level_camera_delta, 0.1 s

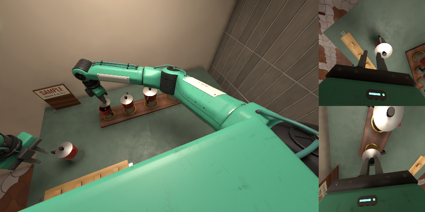R -314 545 417, 0 100 0, 74 0 -67, 16. L -483 529 115, 0 100 1, 34 -1 94, 28. Base. Camera 719, 0 82 57, 100 0 0

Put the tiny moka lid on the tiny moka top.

R498505498500500500492 L500500500 B500500500
